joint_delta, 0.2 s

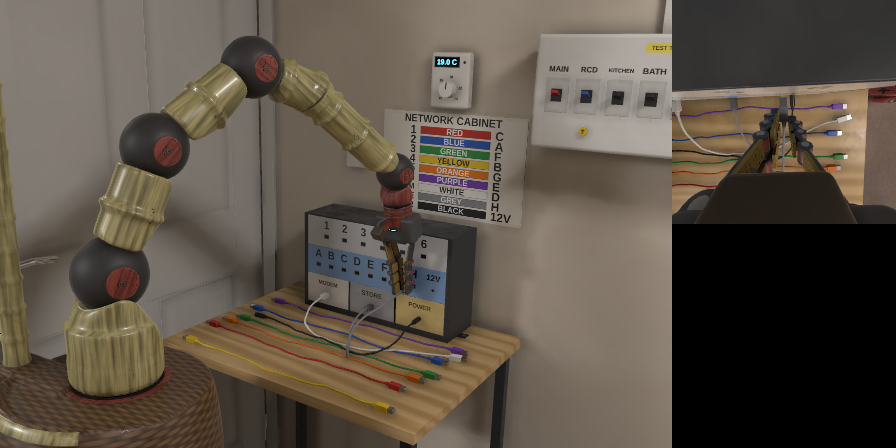R joints 22 24 21 83 5 41 -21, 667 -245 139, 19 -2 -98, -9 -100 0, 13. Torso joints 173. Camera -710 -880 678, 83 49 -25, 51 -86 1

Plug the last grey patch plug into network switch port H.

R498506498493499502503487
